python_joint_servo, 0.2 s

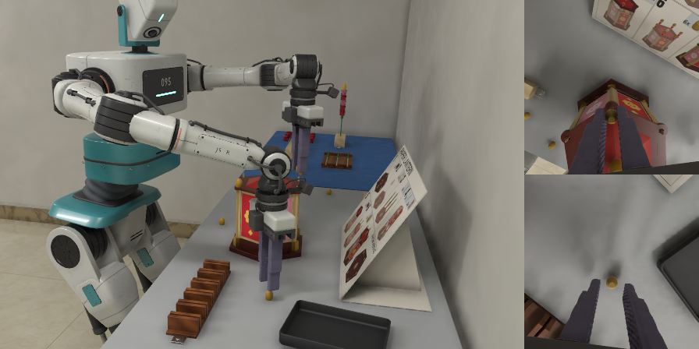R joints 90 37 -108 72 95 -73 -11, 559 -272 47, 0 0 -100, 70 -71 0, 32. L joints 94 13 -82 73 91 -100 -72, 520 46 214, 0 0 -100, 75 -67 0, 16. Torso joints 315. Base. Camera 869 -1168 559, -33 90 -28, 93 36 3
right.servo_j([1.566, 0.653, -1.880, 1.252, 1.666, -1.272, -0.191])
right.gripper.move(0.032)
left.servo_j([1.636, 0.227, -1.429, 1.270, 1.586, -1.741, -1.250])
left.gripper.move(0.016)
torso.move(0.315)
base.move(0.000, 0.000, 0.000)

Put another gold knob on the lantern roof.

right.servo_j([1.546, 0.643, -1.879, 1.232, 1.661, -1.259, -0.198])
left.servo_j([1.626, 0.227, -1.433, 1.271, 1.578, -1.733, -1.251])
left.gripper.move(0.000)
